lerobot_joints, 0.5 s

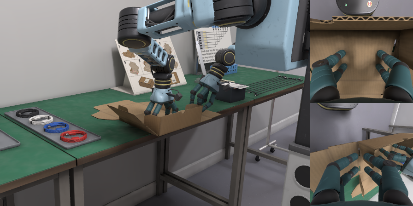R joints 80 60 -117 116 75 -29 -29, 406 -137 57, 18 49 -85, 2 86 50, 11, tips 19 -15 131, 19 12 130, -19 15 131, -19 -15 131. L joints 76 14 -110 80 81 -65 -22, 446 28 17, -1 0 -100, 4 100 0, 70, tips 19 43 131, 19 -43 131, -19 -43 131, -19 44 131. Torso joints 755. Base. Camera -353 907 426, 66 -70 -27, -72 -69 3
{"right_j1.pos": 79.8, "right_j2.pos": 60.5, "right_j3.pos": -117.1, "right_j4.pos": 115.5, "right_j5.pos": 75.5, "right_j6.pos": -29.5, "right_j7.pos": -29.2, "right_grip.pos": 10, "right_thumb_x.pos": 18.8, "right_thumb_y.pos": -14.5, "right_thumb_z.pos": 130.6, "right_index_x.pos": 18.6, "right_index_y.pos": 12.5, "right_index_z.pos": 130.4, "right_middle_x.pos": -18.6, "right_middle_y.pos": 14.7, "right_middle_z.pos": 130.9, "right_ring_x.pos": -18.6, "right_ring_y.pos": -14.5, "right_ring_z.pos": 130.7, "left_j1.pos": 76.5, "left_j2.pos": 13.8, "left_j3.pos": -110.4, "left_j4.pos": 79.7, "left_j5.pos": 81.0, "left_j6.pos": -65.2, "left_j7.pos": -22.0, "left_grip.pos": 62, "left_thumb_x.pos": 18.9, "left_thumb_y.pos": 42.5, "left_thumb_z.pos": 130.9, "left_index_x.pos": 18.6, "left_index_y.pos": -43.3, "left_index_z.pos": 131.0, "left_middle_x.pos": -18.6, "left_middle_y.pos": -43.4, "left_middle_z.pos": 130.8, "left_ring_x.pos": -18.6, "left_ring_y.pos": 44.1, "left_ring_z.pos": 131.1, "t1.pos": 755.2, "forward.pos": 0.0, "left.pos": 0.0, "turn_left.pos": 0.0}

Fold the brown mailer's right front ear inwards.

{"right_j1.pos": 77.9, "right_j2.pos": 52.8, "right_j3.pos": -116.0, "right_j4.pos": 114.7, "right_j5.pos": 65.7, "right_j6.pos": -30.1, "right_j7.pos": -15.6, "right_grip.pos": 13, "right_thumb_x.pos": 18.8, "right_thumb_y.pos": -14.7, "right_thumb_z.pos": 130.6, "right_index_x.pos": 18.6, "right_index_y.pos": 16.8, "right_index_z.pos": 131.5, "right_middle_x.pos": -18.6, "right_middle_y.pos": 14.6, "right_middle_z.pos": 130.9, "right_ring_x.pos": -18.6, "right_ring_y.pos": -15.2, "right_ring_z.pos": 130.8, "left_j1.pos": 75.3, "left_j2.pos": 13.2, "left_j3.pos": -110.3, "left_j4.pos": 77.4, "left_j5.pos": 81.8, "left_j6.pos": -64.8, "left_j7.pos": -23.8, "left_grip.pos": 63, "left_thumb_x.pos": 19.0, "left_thumb_y.pos": 42.7, "left_thumb_z.pos": 130.9, "left_index_x.pos": 18.6, "left_index_y.pos": -43.4, "left_index_z.pos": 131.0, "left_middle_x.pos": -18.6, "left_middle_y.pos": -42.0, "left_middle_z.pos": 131.6, "left_ring_x.pos": -18.6, "left_ring_y.pos": 33.1, "left_ring_z.pos": 132.1, "t1.pos": 754.7, "forward.pos": 0.0, "left.pos": 0.0, "turn_left.pos": 0.0}
